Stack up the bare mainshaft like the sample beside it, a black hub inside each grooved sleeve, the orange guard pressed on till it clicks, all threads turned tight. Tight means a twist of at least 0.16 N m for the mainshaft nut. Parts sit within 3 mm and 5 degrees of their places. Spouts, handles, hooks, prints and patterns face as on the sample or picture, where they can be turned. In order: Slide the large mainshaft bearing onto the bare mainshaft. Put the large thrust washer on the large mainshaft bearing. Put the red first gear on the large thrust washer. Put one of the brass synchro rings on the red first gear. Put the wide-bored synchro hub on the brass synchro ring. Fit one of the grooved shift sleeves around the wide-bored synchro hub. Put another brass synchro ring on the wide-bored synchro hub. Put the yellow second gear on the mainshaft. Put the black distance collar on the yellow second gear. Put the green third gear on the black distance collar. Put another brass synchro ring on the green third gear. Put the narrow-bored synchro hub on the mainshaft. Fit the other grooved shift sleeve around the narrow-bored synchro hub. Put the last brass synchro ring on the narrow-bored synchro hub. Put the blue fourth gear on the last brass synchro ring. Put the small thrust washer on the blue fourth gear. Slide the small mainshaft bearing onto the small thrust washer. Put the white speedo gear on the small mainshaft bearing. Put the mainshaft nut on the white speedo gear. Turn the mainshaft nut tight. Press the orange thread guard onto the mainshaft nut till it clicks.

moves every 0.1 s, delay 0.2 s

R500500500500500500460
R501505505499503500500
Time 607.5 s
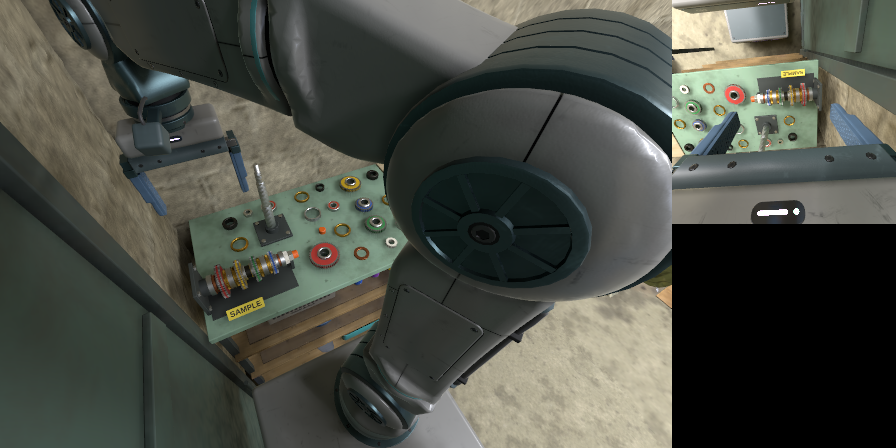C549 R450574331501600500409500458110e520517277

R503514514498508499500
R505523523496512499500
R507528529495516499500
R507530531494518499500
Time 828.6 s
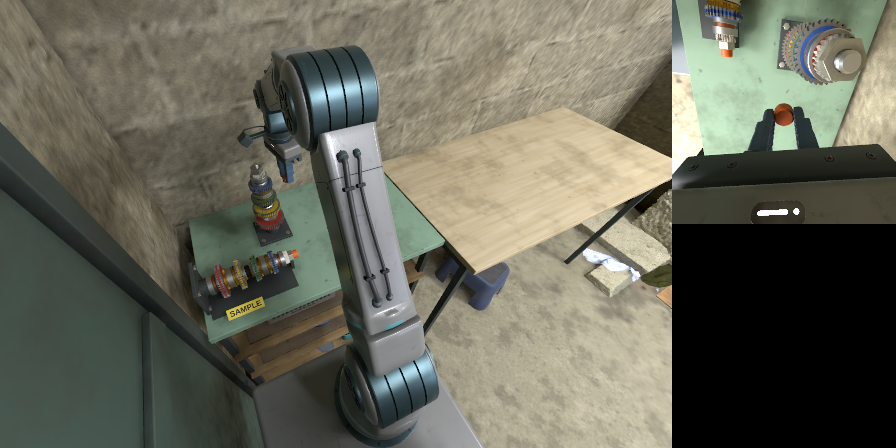C549 R464623406500600501439499579023e497535328

R468472502
R468489501e489510509
R477500501e492509509
R490503501e495504504
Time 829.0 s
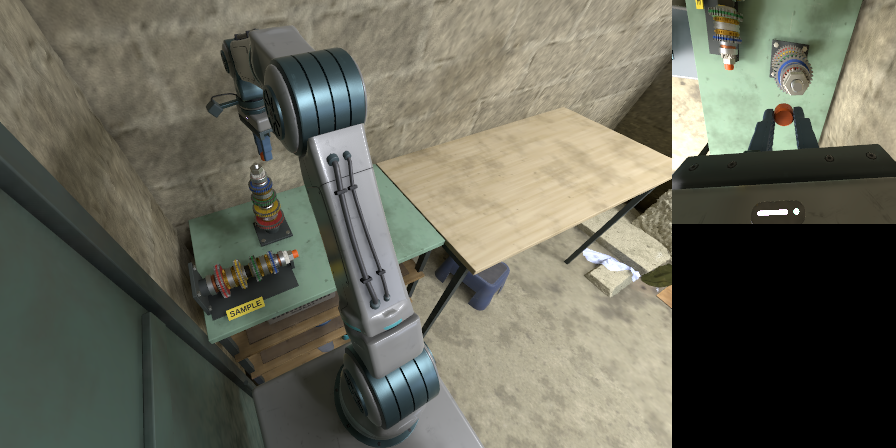C549 R452608407500600501439500579023e492537330

hold
R500500500
hold
R500504500
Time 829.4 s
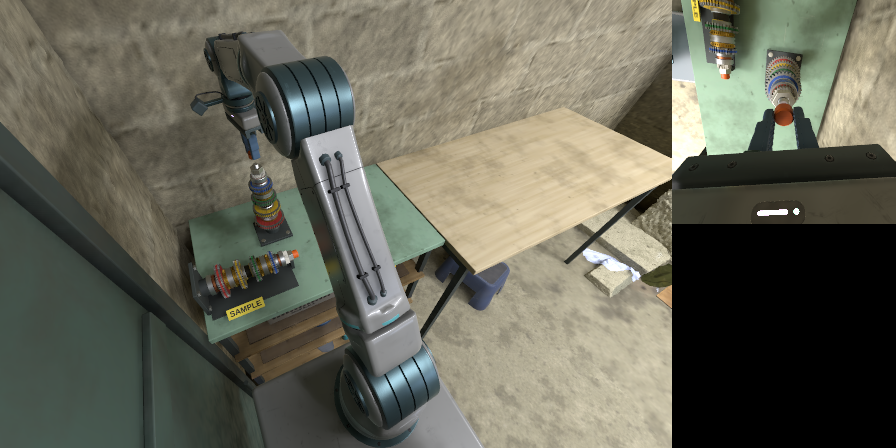C549 R447609407500600501439500579023e491538331

R500510500499500500500
R500513500
R500512500
R501508500
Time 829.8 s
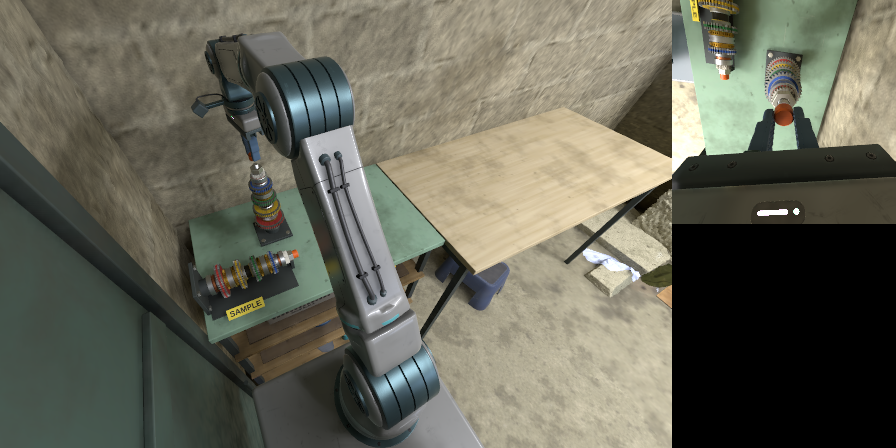C549 R447612407500600500439500579023e490539332

R500507500
R500506500
hold
hold
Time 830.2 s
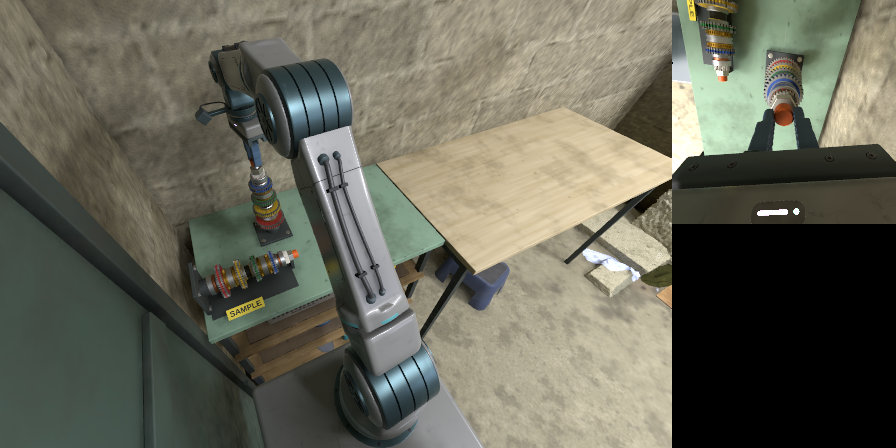C549 R447616407500600500439500579023e490539332

hold
R500500500
hold
R500502500
R500505500
R500507500
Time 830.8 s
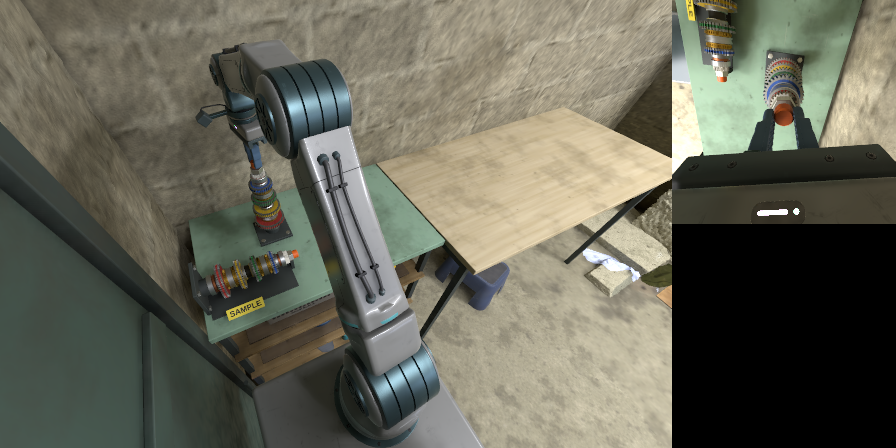C549 R447616407500600500439500579023e490539332

R500508500
R500511500
R500513500499500500500
hold
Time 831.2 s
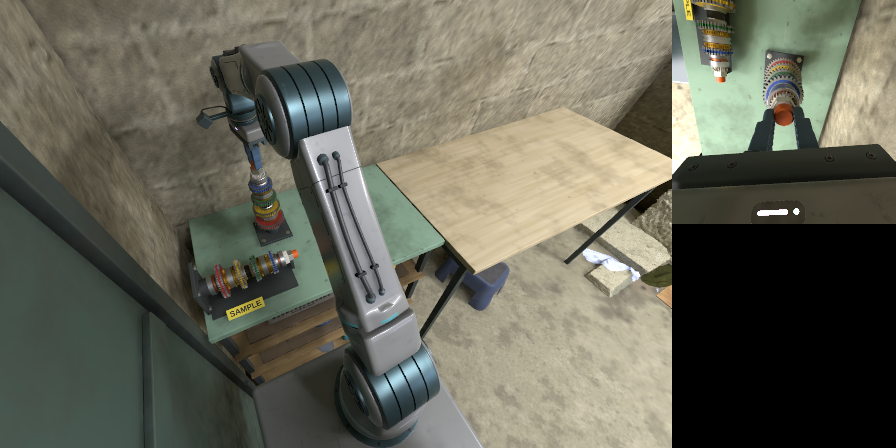C549 R447617408500600501439499579023e490540332

hold
R500507500
R500503500
R500500500
R500497500
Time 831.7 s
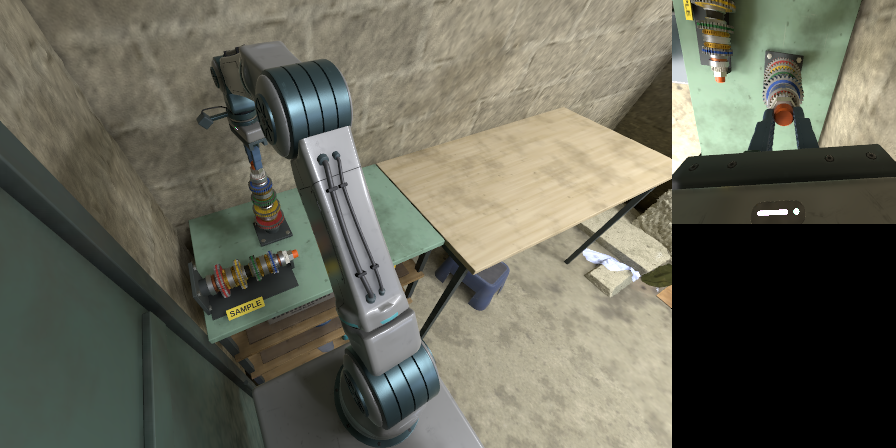C549 R447617408500600500439500579023e490539332

hold
hold
R500500500
hold
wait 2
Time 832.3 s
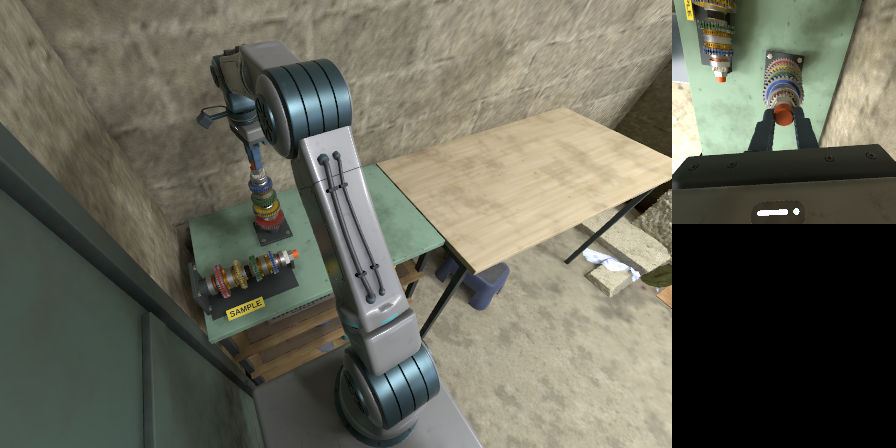C549 R447617407500600500439500579023e490539332

R500500500500500500500
hold
hold
hold
R500500500500500500537
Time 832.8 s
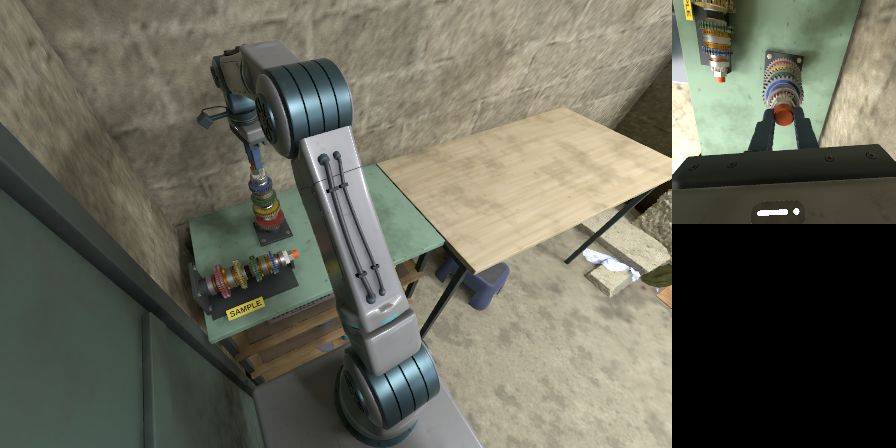C549 R447617407499600500439499579023e490539332

hold
hold
hold
hold
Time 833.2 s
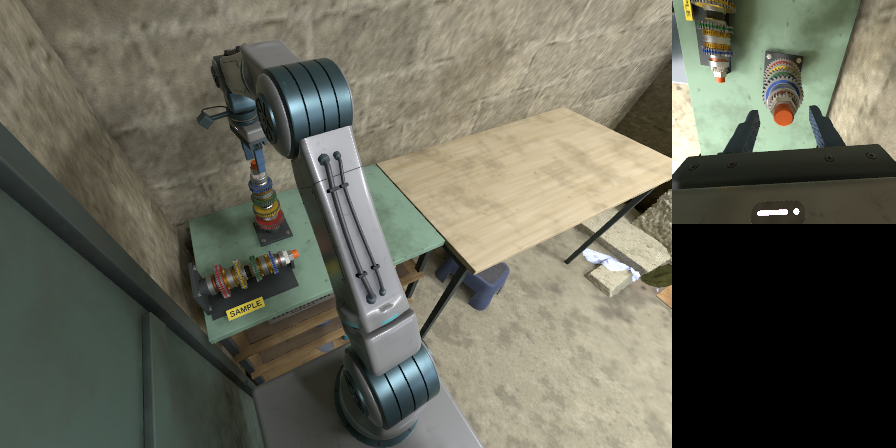C549 R447617407499600500439499579060e490539332

R501490499499500499500
R502473497
R508463488500500500500
R515462475
R522468464
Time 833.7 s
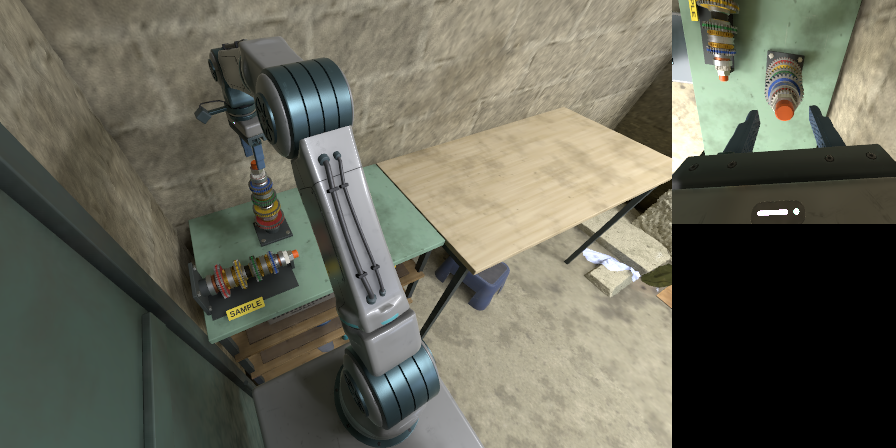C549 R448610406500600500439500579060e492536329

R525477457
R524485459
R520489465
R513494477
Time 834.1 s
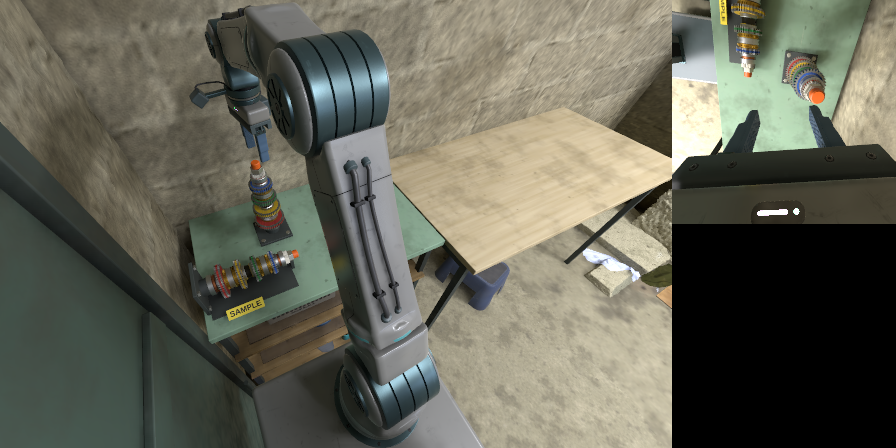C549 R457597390499600500439500579060e501525312

hold
R501500499
hold
hold
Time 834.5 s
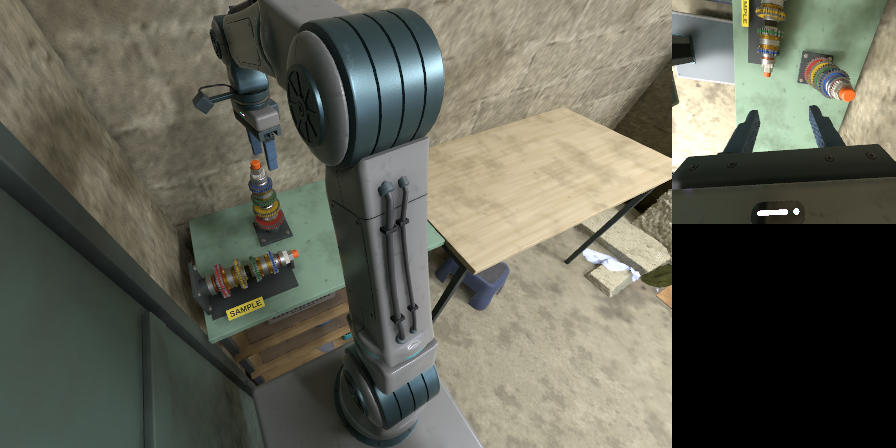C549 R461595382499600500439500579060e504523306

hold
hold
hold
hold
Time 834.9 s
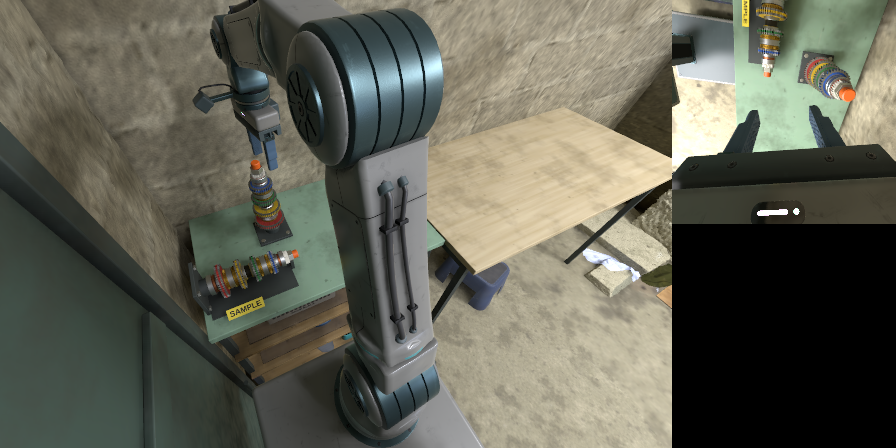C549 R461595382500600500439500579060e504523306

hold
hold
hold
hold
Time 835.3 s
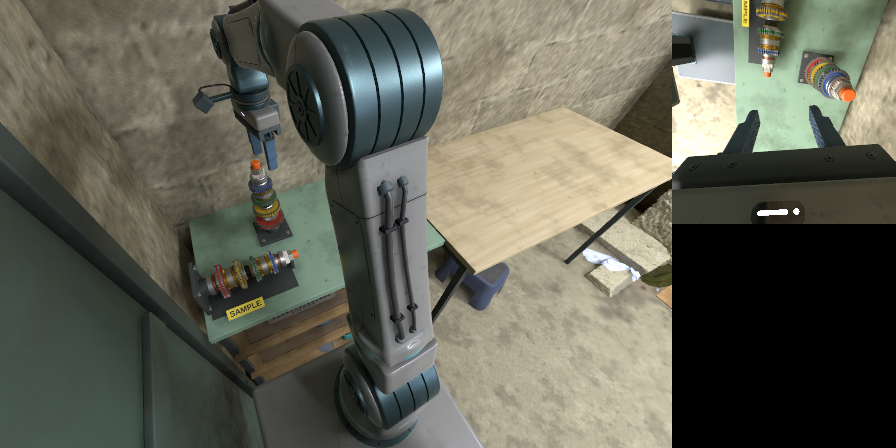C549 R461595383500600500439500579060e504523306

hold
hold
hold
hold
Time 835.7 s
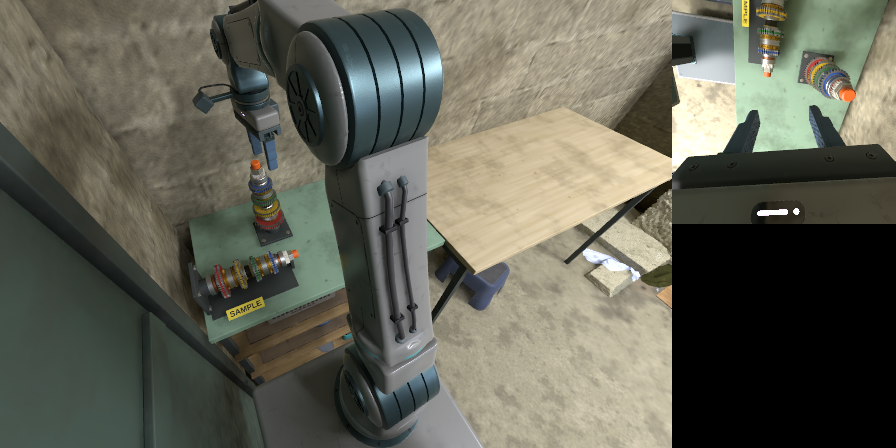C549 R461595383500600500439500579060e504523306

done
